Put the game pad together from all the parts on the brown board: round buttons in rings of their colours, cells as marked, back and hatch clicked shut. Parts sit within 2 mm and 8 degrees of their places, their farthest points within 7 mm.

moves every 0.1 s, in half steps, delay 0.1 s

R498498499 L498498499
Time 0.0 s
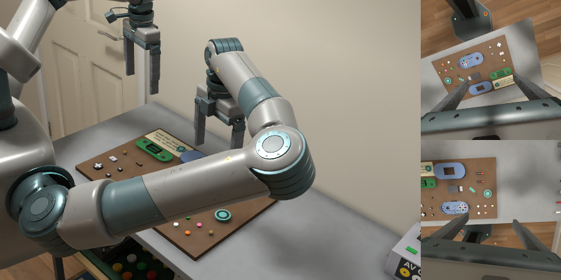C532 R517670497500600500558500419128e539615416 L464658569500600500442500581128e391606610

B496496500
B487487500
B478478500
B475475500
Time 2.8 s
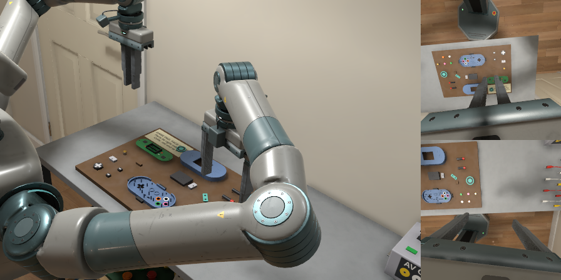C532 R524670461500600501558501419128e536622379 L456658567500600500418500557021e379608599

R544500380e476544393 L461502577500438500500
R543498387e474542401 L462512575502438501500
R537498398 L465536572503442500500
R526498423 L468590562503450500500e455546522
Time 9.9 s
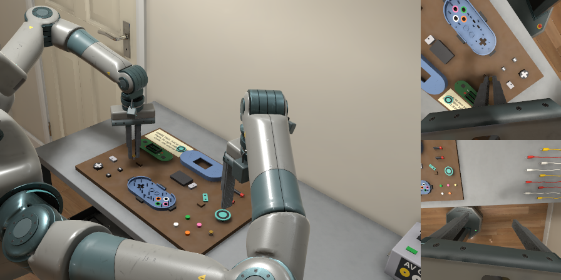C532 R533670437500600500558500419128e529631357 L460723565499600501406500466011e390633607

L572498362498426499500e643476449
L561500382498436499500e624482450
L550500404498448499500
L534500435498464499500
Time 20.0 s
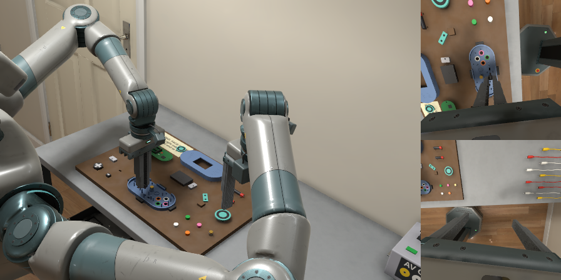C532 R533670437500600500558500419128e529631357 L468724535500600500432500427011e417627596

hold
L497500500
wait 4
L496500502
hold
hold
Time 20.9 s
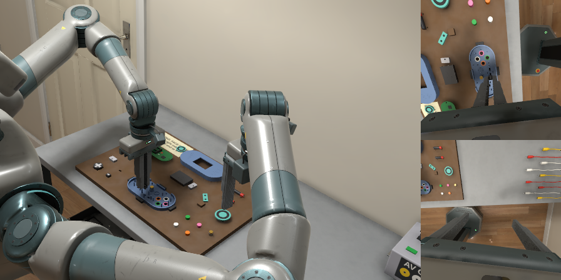C532 R533670437500600500558500419128e529631357 L468724535500600500432500427011e417627596

hold
hold
L497504500
L497512500
L497520500
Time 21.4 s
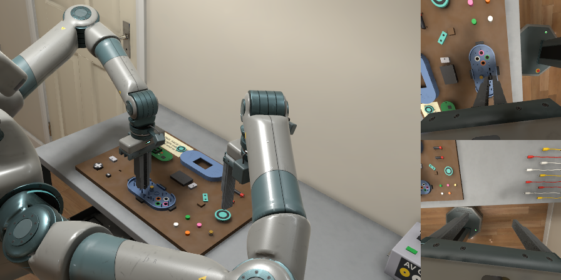C532 R533670437500600500558500419128e529631357 L468725535500600500432500427011e417628596

L498524499
L498524499
L497522500
L497518500
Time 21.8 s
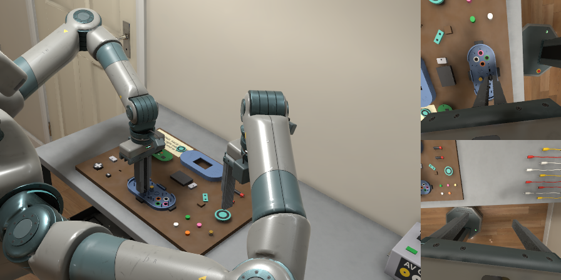C532 R533670437500600500558500419128e529631357 L468729535500600500432500427011e418631596

L497512500
hold
L497502500
hold
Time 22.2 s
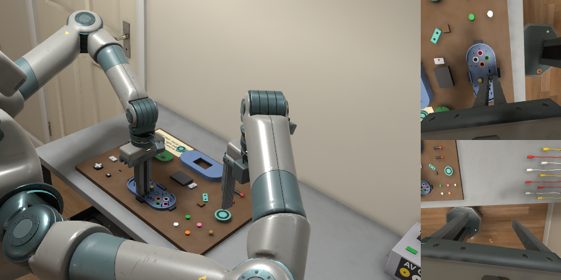C532 R533670437500600500558500419128e529631357 L468731535500600500432500427011e418632597

L497500500
hold
hold
L497498500500502500504
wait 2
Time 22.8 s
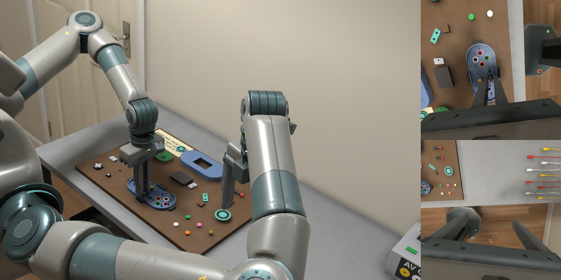C532 R533670437500600500558500419128e529631357 L468731535500600500431500427015e418632597

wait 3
L497492500
L497484500
L497476500
L497472500
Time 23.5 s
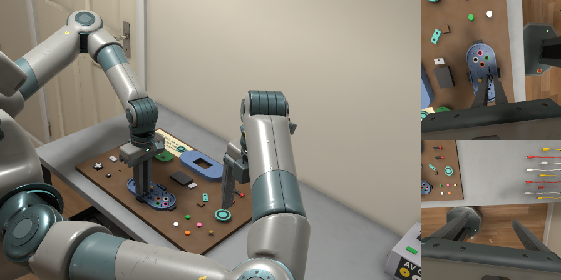C532 R533670437500600500558500419128e529631357 L468730535500600500431500428015e418632597

L493474502
L482480509e480484504
L461488524
L434492544500498500500
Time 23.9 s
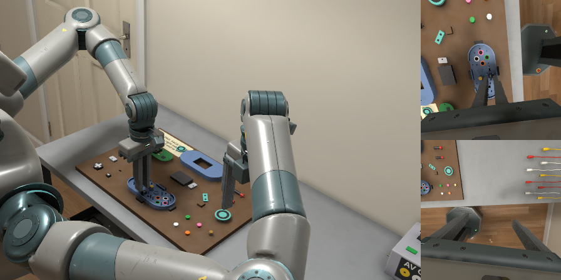C532 R533670437500600500558500419128e529631357 L467726536500600500431500428015e415628597

L404496563
L386496576e361510552
L384500575500498500500e354514549
L396502567500498500500e363514538
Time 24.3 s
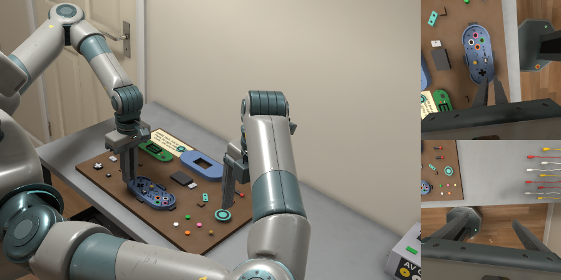C532 R533670437500600500558500419128e529631357 L453725546500600500432500427015e395630605

L423502547
L451502529
L476504513
L489506507
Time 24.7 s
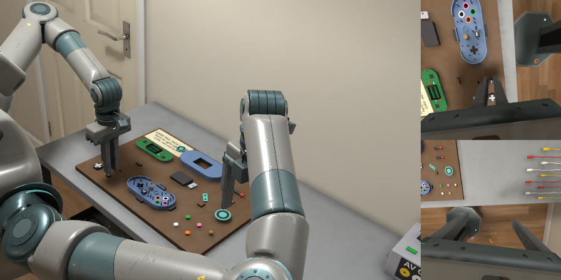C532 R533670437500600500558500419128e529631357 L441726553500600500432500427015e381632608

L496506502
hold
hold
hold
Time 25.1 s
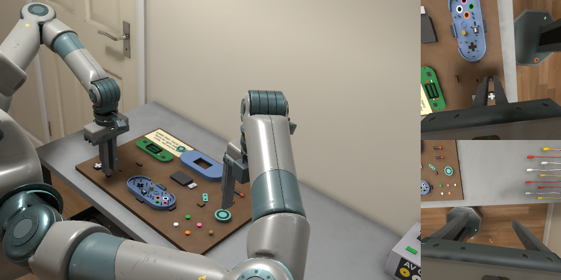C532 R533670437500600500558500419128e529631357 L440727554500600500432500427015e381632608

hold
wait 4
L500508497500500500504
L501516498500502500500
L501524498
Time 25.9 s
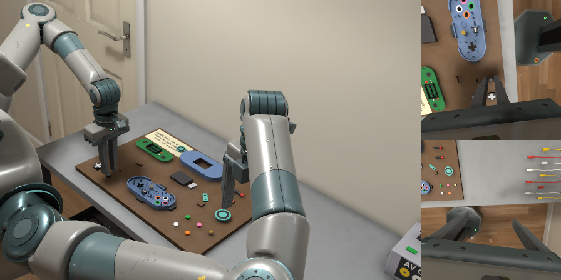C532 R533670437500600500558500419128e529631357 L440728553500600500432500427019e382633609

L500526500
L500520500
L498514499
hold
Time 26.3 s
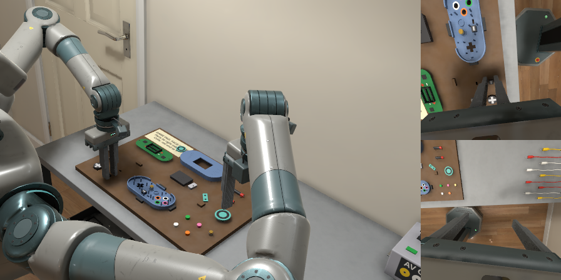C532 R533670437500600500558500419128e529631357 L441731553500600500431500427019e383635609

hold
hold
hold
L497498500500500500497
hold
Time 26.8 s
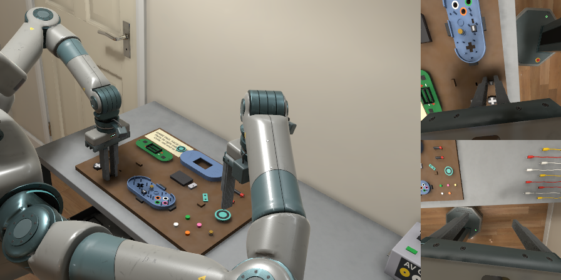C532 R533670437500600500558500419128e529631357 L441732553500600500431500427018e383636609

L497498500500500500497
hold
L498498499500500500497
hold
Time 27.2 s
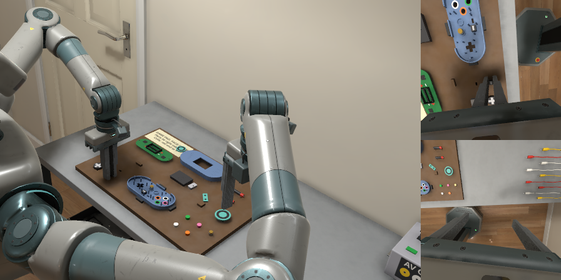C532 R533670437500600500558500419128e529631357 L441732553500600500431500427011e383635609

L498500499500500500497
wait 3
L497494500
L497488500
L497482500
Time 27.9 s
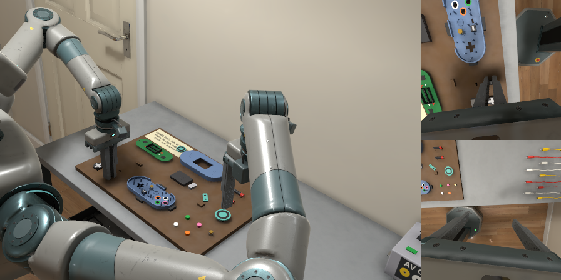C532 R533670437500600500558500419128e529631357 L441732553499600500431500427011e383635609

L500476500
L503468497
L509460492
L527462478e534468487
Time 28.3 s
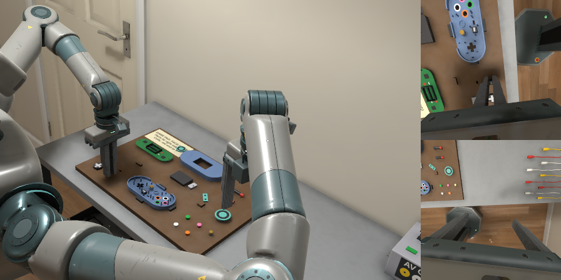C532 R533670437500600500558500419128e529631357 L441728553500600500431500427011e382634609

L548470462e567464480
L578480443
L602488424
L616494412
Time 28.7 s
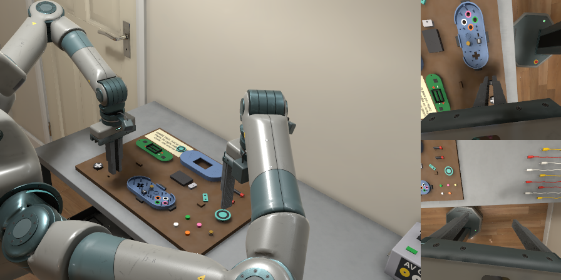C532 R533670437500600500558500419128e529631357 L449723547500600500431500427011e397628604

L620498408498502499500e654490436
L607500418
L587500432
L557502454
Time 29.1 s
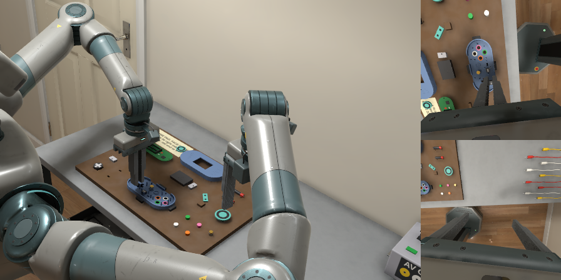C532 R533670437500600500558500419128e529631357 L468723534499600500431499428011e419626594

L533502473500500497500
L515504489
L505504497
L500504500
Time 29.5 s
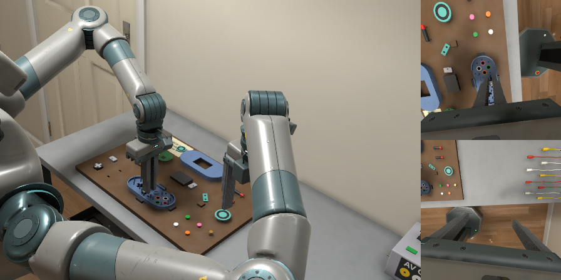C532 R533670437500600500558500419128e529631357 L474723529500600500431500428011e424627592

hold
L497502500
hold
hold
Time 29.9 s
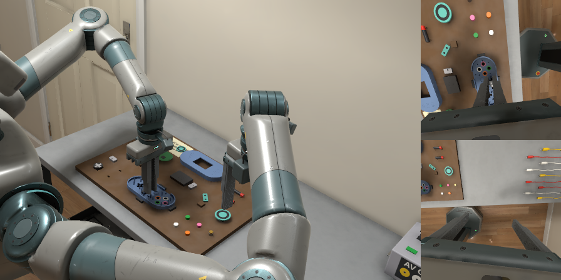C532 R533670437500600500558500419128e529631357 L474724529500600500431500428011e424627592

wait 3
L497504500
L497512500
L497518500
L497522500
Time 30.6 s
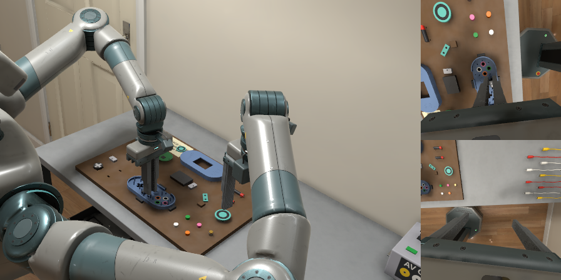C532 R533670437500600500558500419128e529631357 L474725529500600500431500428011e425628592

L497524500
L499522502
L499518502
L497514500
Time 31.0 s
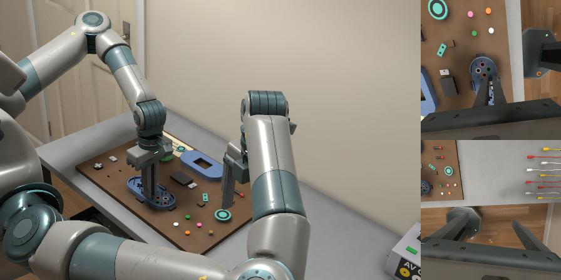C532 R533670437500600500558500419128e529631357 L474729529500600500431500428011e426631592

hold
hold
hold
hold
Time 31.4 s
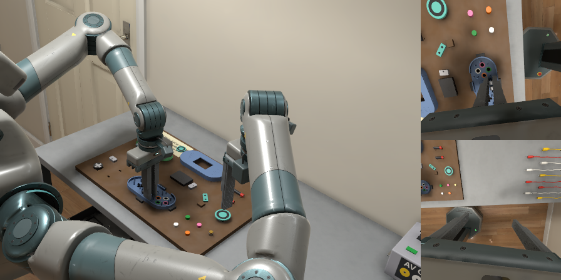C532 R533670437500600500558500419128e529631357 L474730529500600500431500428011e426631592

hold
L497502500
L497496500
L497494500
hold
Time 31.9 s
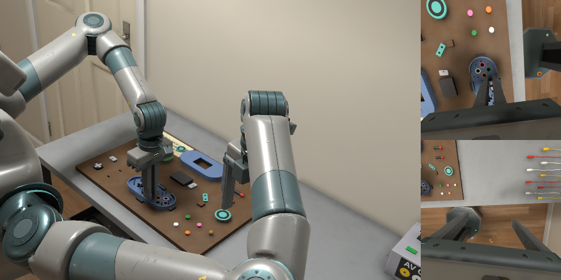C532 R533670437500600500558500419128e529631357 L474730529500600500431500428011e426631592

L497498500500498500500
L497502500
L497508500e504500498
L497508500
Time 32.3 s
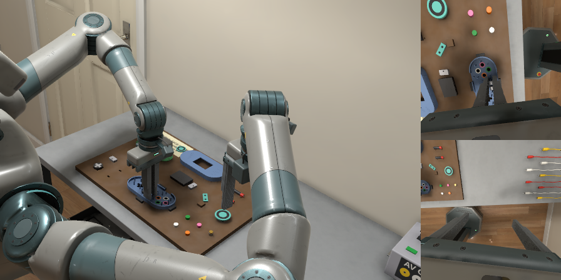C532 R533670437500600500558500419128e529631357 L474730529500600500431500427011e426631592

L497508500
hold
hold
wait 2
L497502500
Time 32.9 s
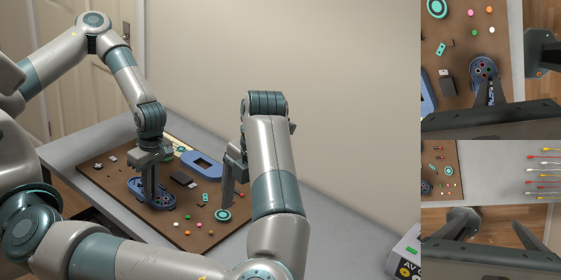C532 R533670437500600500558500419128e529631357 L474730529500600500432500427011e426630592

L497496500
L497494500
hold
L497498500
L497504500
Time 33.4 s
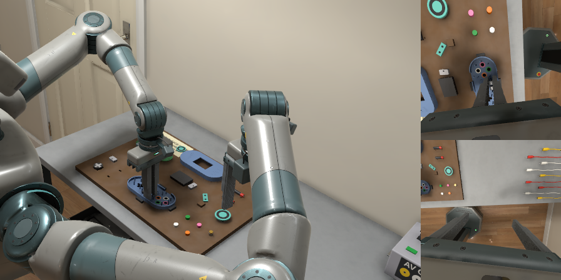C532 R533670437500600500558500419128e529631357 L474729529500600500432500427011e426630592

L497508500
L497508500
hold
L497508500
hold
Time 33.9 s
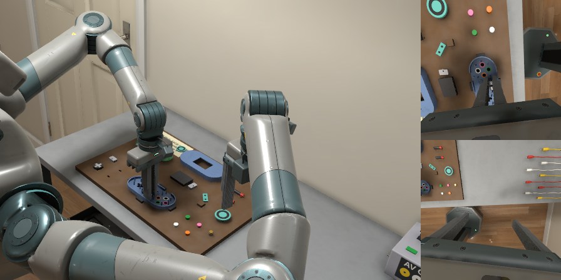C532 R533670437500600500558500419128e529631357 L474730529500600500432500427011e426630592

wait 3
L497502500
L497496500
L497494500
L499494502
L497498500
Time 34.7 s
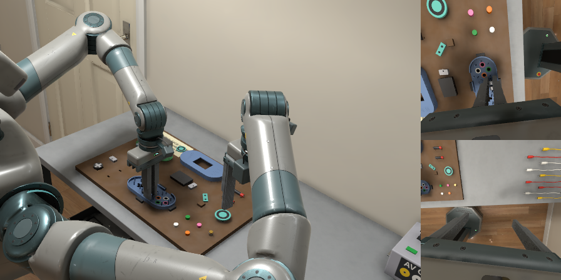C532 R533670437500600500558500419128e529631357 L474729529500600500432500427011e426630592

L497504500
L497508500
L497508500
L499508502
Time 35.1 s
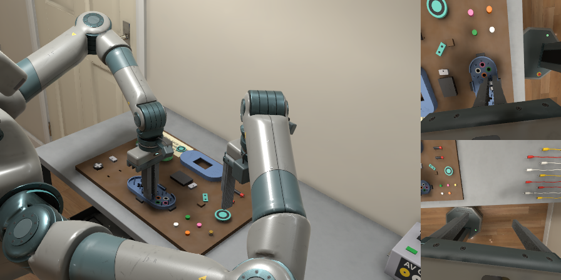C532 R533670437500600500558500419128e529631357 L474730529500600500432500427011e426631592

hold
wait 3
L497502500
L497496500
L499494502
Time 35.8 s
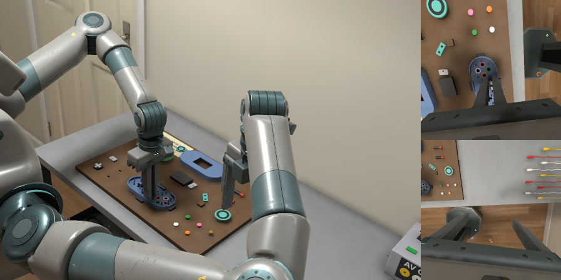C532 R533670437500600500558500419128e529631357 L474730529499600500432500427011e426631592

hold
L497498500
L497504500
L497508500
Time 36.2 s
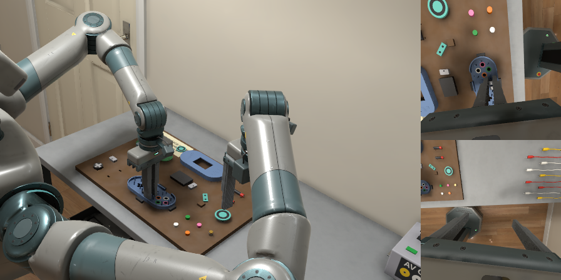C532 R533670437500600500558500419128e529631357 L474729529500600500432500427011e426630592

L497508500
L497508500
hold
hold
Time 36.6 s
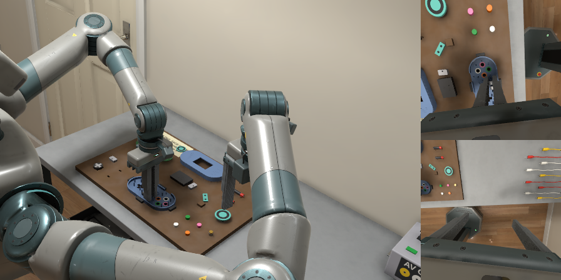C532 R533670437500600500558500419128e529631357 L474731529500600500432500427011e426631592

hold
L497498500500500500504
hold
hold
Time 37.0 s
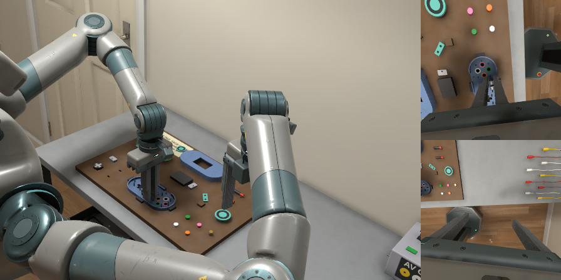C532 R533670437500600500558500419128e529631357 L474731529500600500432500427015e426632592

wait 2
L499492502
L499484502
L497474500
L497470500
L493470502498500499500
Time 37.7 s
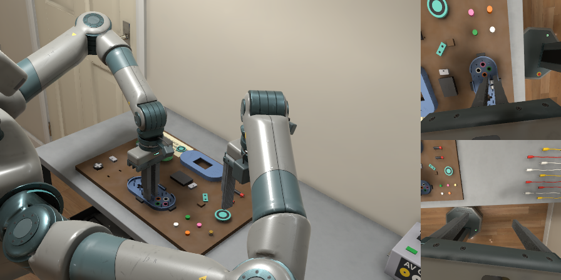C532 R533670437500600500558500419128e529631357 L474728529500600500432500427015e425630592

L488472508498500496500
L471478522494500492500e442492532
L451482539488500487500e401498552
L425490560481500482500e346504574
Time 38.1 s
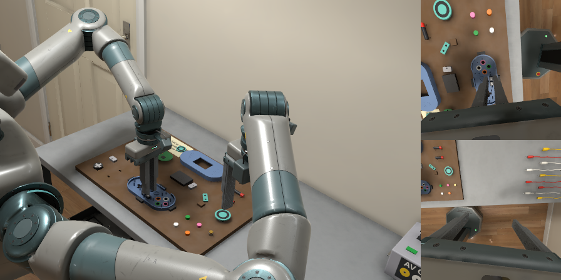C532 R533670437500600500558500419128e529631357 L472724531502600498432500427015e417628596

L408494571478500476500
L397496578475500474500
L396498579474500472500
L394500581474500472500e239580538
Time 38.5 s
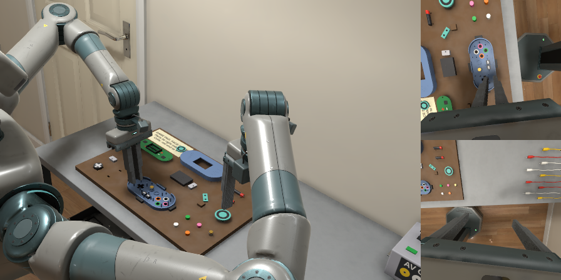C532 R533670437500600500558500419128e529631357 L460723541513598488432500427015e394631606

L394500581475500474500
L396500579475500474500
L401502576477500475500
L410504568480498478500
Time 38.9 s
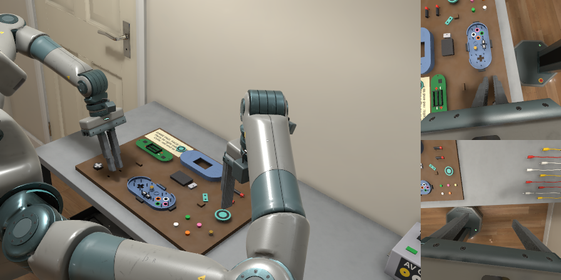C532 R533670437500600500558500419128e529631357 L444723554527593474431500427015e351644610

L429506555484498481500
L450510537489500488500
L472512521
L487510510
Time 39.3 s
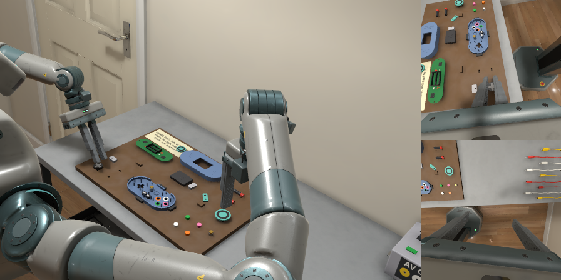C532 R533670437500600500558500419128e529631357 L432724564538586465432500427015e323656602

L495508503
hold
hold
L498500499
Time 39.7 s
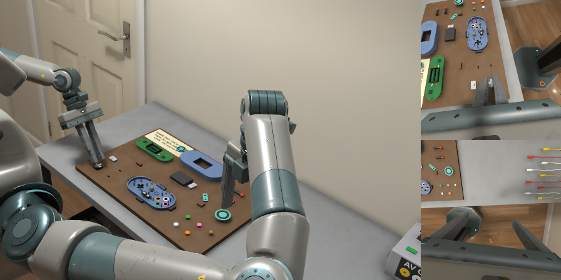C532 R533670437500600500558500419128e529631357 L430726565538585464432500427015e321657601

hold
hold
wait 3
L500504497500500497523
L501508498
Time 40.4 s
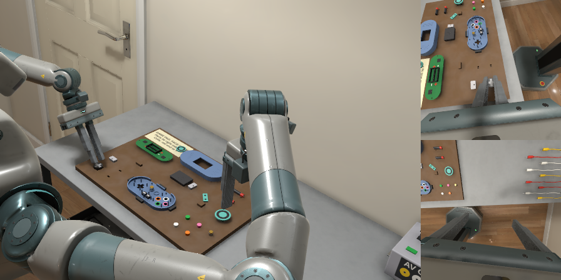C532 R533670437500600500558500419128e529631357 L430726565538585464432500427033e321657601

L501512498
L501514498500500500500
L501516498
L501516498
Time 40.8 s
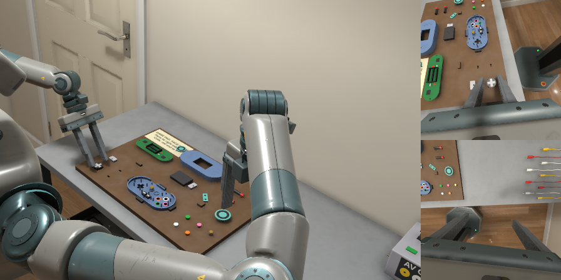C532 R533670437500600500558500419128e529631357 L430728565539585464432500427038e321658601

L498512499
L498508499
hold
hold
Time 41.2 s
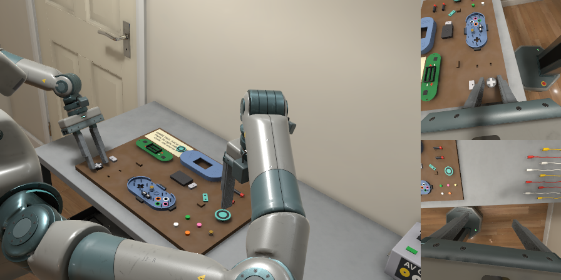C532 R533670437500600500558500419128e529631357 L431731565539585464432500427038e322658602

hold
L498498499500500500497
hold
L498498499500500500497
hold
